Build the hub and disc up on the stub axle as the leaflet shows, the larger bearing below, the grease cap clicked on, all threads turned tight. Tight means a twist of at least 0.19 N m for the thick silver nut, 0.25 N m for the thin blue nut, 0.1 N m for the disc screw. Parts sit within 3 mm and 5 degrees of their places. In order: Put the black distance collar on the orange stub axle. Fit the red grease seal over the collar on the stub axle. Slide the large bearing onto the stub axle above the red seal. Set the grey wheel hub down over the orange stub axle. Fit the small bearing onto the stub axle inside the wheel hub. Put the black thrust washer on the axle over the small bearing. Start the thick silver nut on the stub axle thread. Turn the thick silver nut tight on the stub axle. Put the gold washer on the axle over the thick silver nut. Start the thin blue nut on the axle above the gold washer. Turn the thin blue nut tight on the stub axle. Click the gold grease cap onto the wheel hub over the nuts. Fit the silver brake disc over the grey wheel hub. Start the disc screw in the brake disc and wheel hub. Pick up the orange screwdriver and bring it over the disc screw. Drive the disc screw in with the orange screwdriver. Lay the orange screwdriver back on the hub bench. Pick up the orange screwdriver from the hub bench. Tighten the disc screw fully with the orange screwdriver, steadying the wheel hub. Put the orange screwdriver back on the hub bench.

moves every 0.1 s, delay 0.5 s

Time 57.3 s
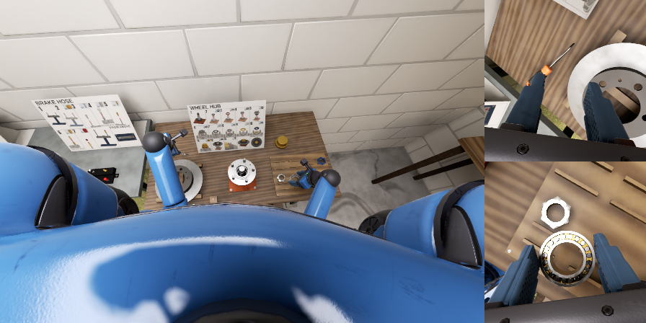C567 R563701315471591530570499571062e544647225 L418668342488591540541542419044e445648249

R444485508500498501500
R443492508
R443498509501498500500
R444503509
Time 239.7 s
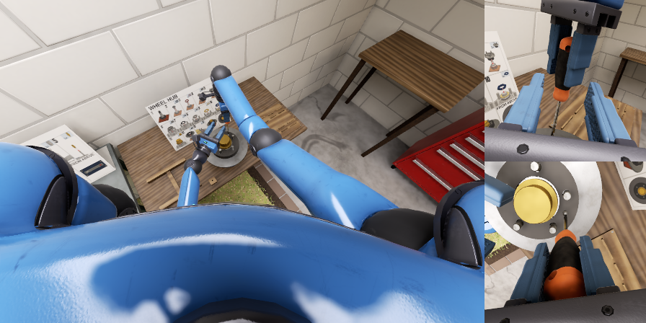C567 R478662381499600499465500594033e516605310 L471657366543500590590501457046e444647234

R499499499500443500500
R500499499500443500500
R500500500500443500500
R500500500500443500500
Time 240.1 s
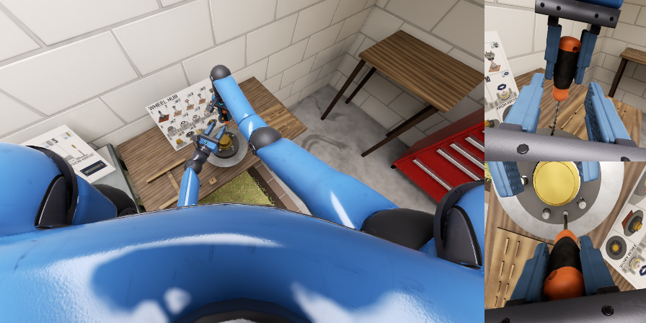C567 R478662381500600499405500532033e515604311 L471657366543500590590501457046e444647234

R500500500500443500500
R500501499500443500500
R500501499500442500500
R500501500500442500500
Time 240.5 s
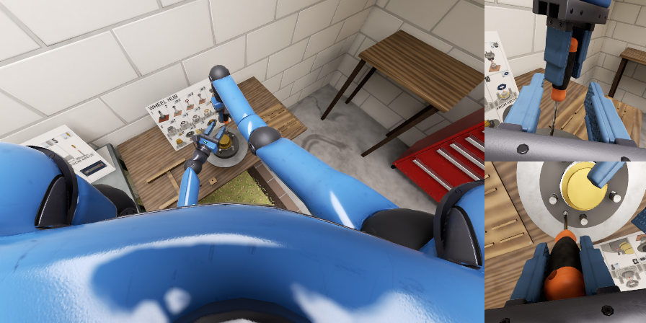C567 R478663381501600499421500439033e515604311 L471657366543500590590501457046e444647234

R500501500500443500500
R500501499500447500500
R500500499501467500500
hold
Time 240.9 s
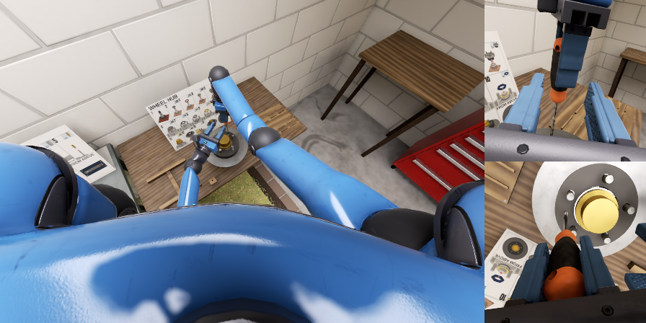C567 R478663381501600500486500401033e515605310 L471657366543500590590501457046e444647234

R501500500500498500500
hold
R500499500
hold
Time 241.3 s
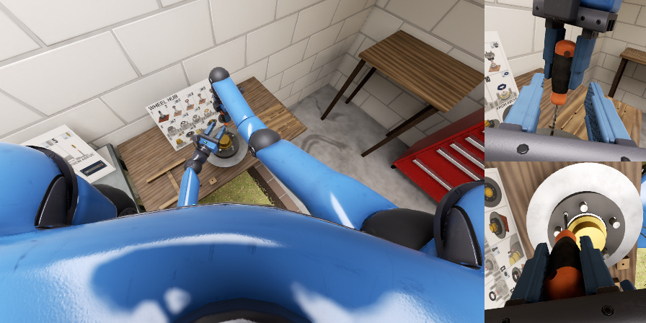C567 R478664381501600501570500428033e515606309 L471657366543500590590501457046e444647234

R500502500500501500500
R500505500500505500500
R500504500500525500500
R499502500500546500500
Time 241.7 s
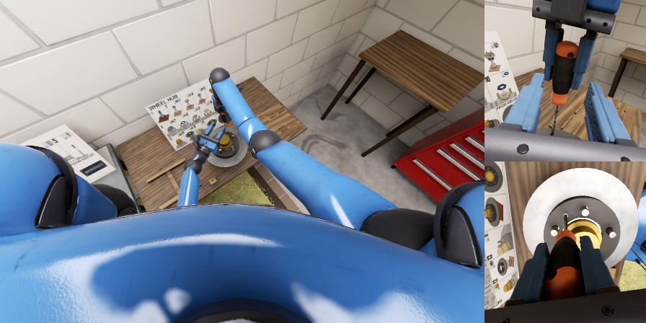C567 R478664381501600502573500432033e515606309 L471657366543500590590501457046e444647234

R499502500500555501500
R500502500500557501500
R500502500500557501500
R499502501500557500500
R499502501500558500500
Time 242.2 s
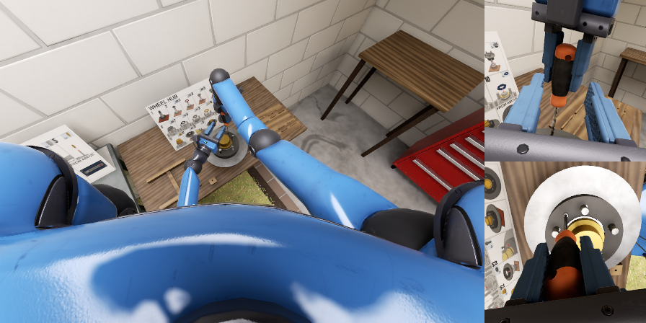C567 R478665381501600501552500415034e515605310 L471657366543500590590501457046e444647234

R500502500501558501500
R500502500501557501500
R500502501500557501500
R500502501500557500500
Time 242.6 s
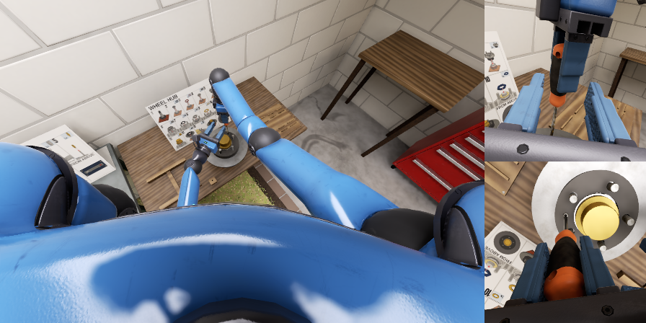C567 R478665381502600500468500405034e514604311 L471657366543500590590501457046e444647234

R500502501500557500500
R500502501501558500500
R500502500501558500500
R500502500501557500500
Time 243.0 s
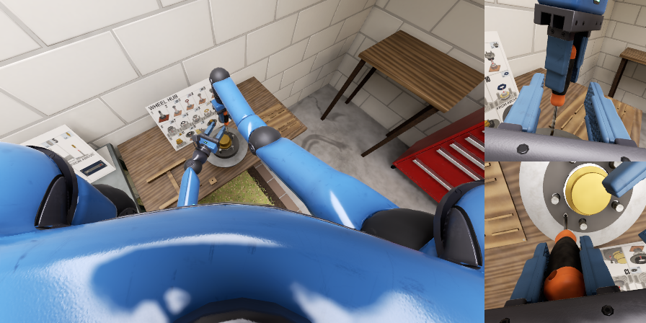C567 R478665381501600499411500454033e515604311 L471657366543500590590501457046e444647234

R500502500501557500500
R500502501500557500500
R501502501500557500500
R501502500500557500500
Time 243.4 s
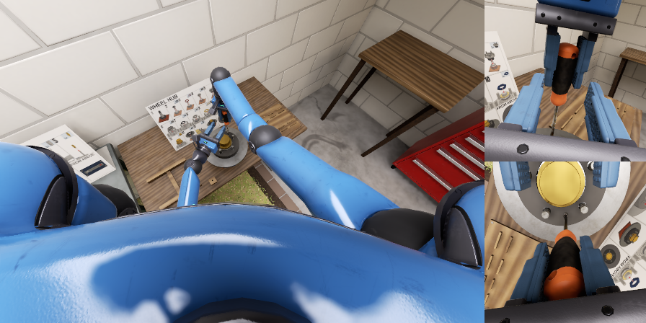C567 R478665381500600498408501539033e515603312 L471657366543500590590501457046e444647234

R500502500501557500500
R500502500501558500500
R500502500500554500500
R500502500500533500500
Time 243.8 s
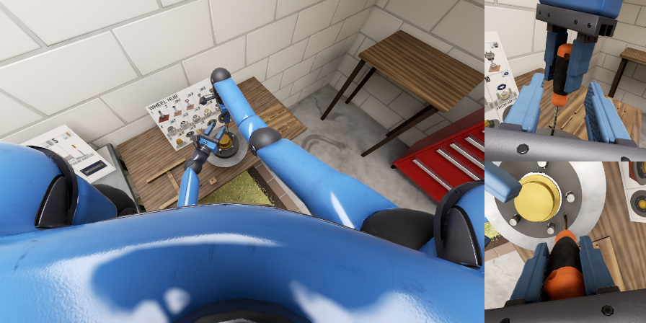C567 R478665381499600499471501596033e515605311 L471657366543500590590501457046e444647234

R500502500500511500500
hold
hold
R500496500
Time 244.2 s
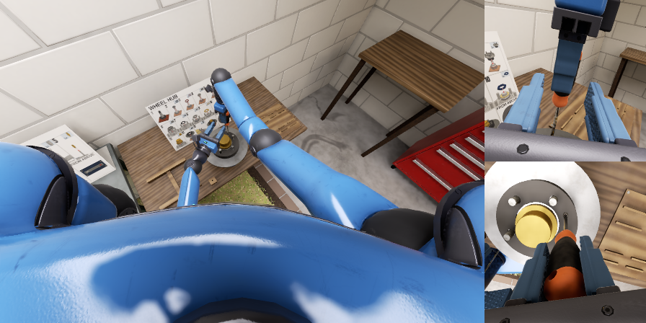C567 R478665381499600500555500583033e516606310 L471657366543500590590501457046e444647234

R500491500501496501500
R500491500500476501500
R501497499500454500500
R501498499500445500500
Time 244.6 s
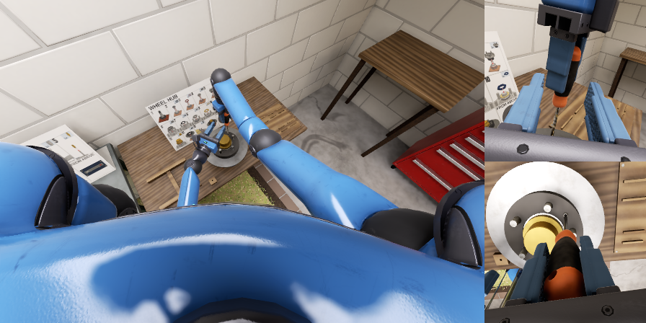C567 R478665381499600501577500564033e516606310 L471657366543500590590501457046e444647234

R500499500500443500500
R500500500500443500500
R500500500500443500500
R500499500500442500500
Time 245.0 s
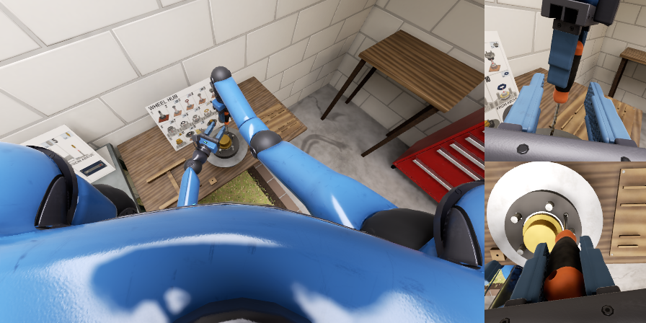C567 R478663381498600501566501575033e516607309 L471657366543500590590501457046e444647233

R500499500500442500500
R500500499500443500500
R500499500500443500500
R500499500500443500500
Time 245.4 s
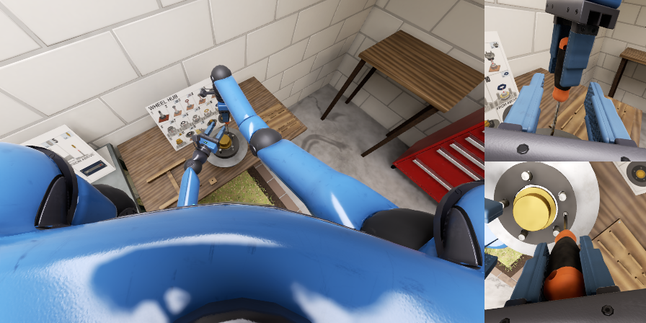C567 R478663381498600499476501597033e516605311 L471657366543500590590501457046e444647234

R500500500500443500500
R500500499500443500500
R500500499500443500500
R500500499500442500500
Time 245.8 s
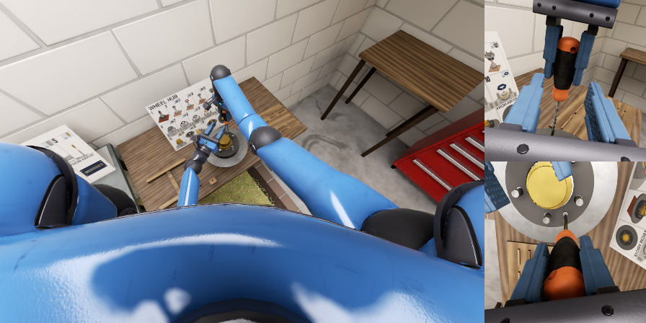C567 R478663381500600498410500543033e515604311 L471657366543500590590501457046e444647234

R500500500500442500500
R500500500500443500500
R500500500500443500500
R500501500500443500500
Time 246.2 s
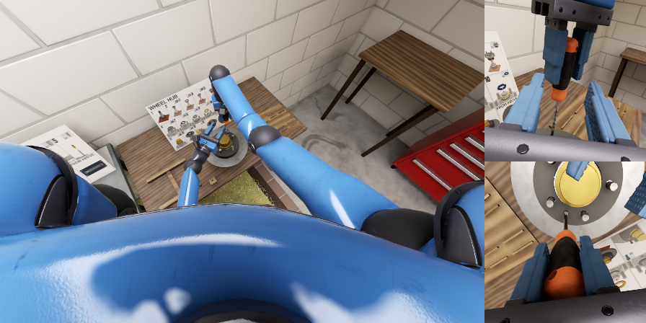C567 R478662381501600498405500468033e515603311 L471657366543500590590501457046e444647234

R500501500500443500500
R500501499500443500500
R500501499500447501500
R500500500500467501500
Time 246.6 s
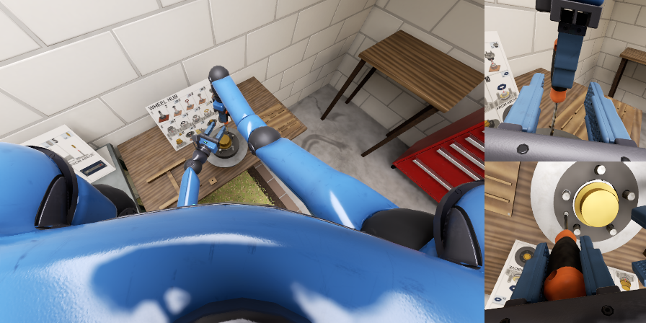C567 R478663381502600500475500403033e515604310 L471657366543500590590501457046e444647234

hold
hold
R500500499500500500500
hold
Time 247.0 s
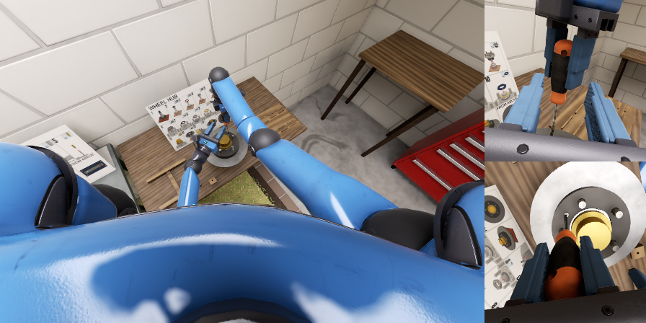C567 R478664381501600501558500418033e515606310 L471657366543500590590501457046e444647234

hold
R500500500500500499500
R500501499500499499500
R500502499
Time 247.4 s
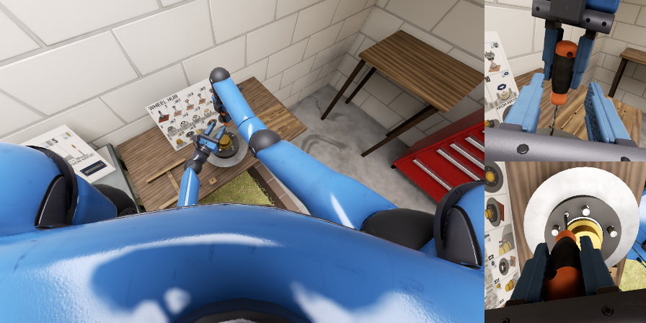C567 R478664381500600501572501431033e515606309 L471657366543500590590501457046e444647234

R500505499501504500500
R500503500501525500500
R500502500500546500500
R500502501500555500500
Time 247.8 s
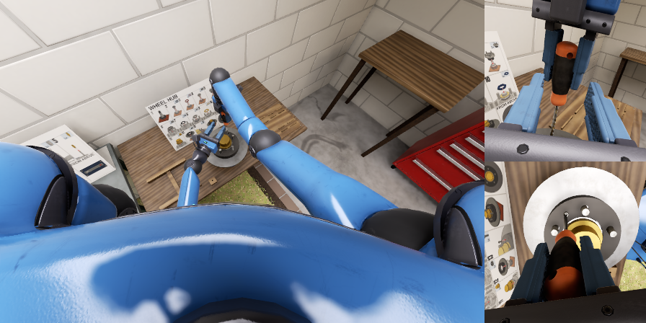C567 R478664381501600501573500431033e515606310 L471657366543500590590501457046e444647234

R500502501500557500500
R500502500500558500500
R500502500501558500500
R500502500501558500500
